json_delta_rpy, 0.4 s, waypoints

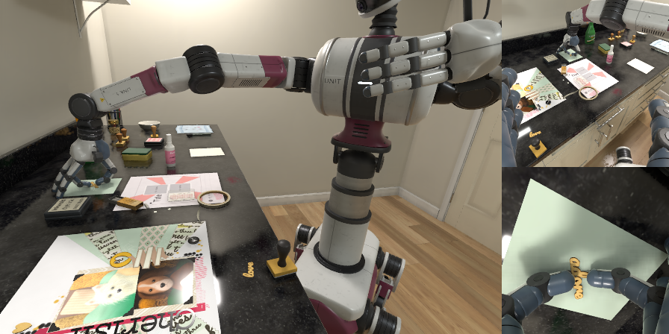R 592 -633 3, 11 -8 -99, 97 -20 13, 10, tips 0 -19 129, 23 83 143, 0 9 131, -23 82 143. L 446 55 343, 7 -95 -29, -100 -7 -1, 126, tips 0 76 145, 23 -74 147, 0 -74 147, -23 -74 147. Camera 926 113 341, -80 -48 -36, -53 85 4

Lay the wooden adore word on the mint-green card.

{"right": {"position": {"x": 1.5, "y": 2.5, "z": 19.0}, "rotation": {"roll": -0.5, "pitch": 0.2, "yaw": 0.8}, "grip": 0.33, "thumb": {"thumb_x": 0.0, "thumb_y": -15.4, "thumb_z": 2.0}, "index": {"index_x": 0.0, "index_y": 11.4, "index_z": -7.0}, "middle": {"middle_x": 0.0, "middle_y": 20.8, "middle_z": 1.0}, "ring": {"ring_x": 0.0, "ring_y": 11.5, "ring_z": -7.0}}, "left": {"position": {"x": 0.0, "y": -0.2, "z": 0.2}}}
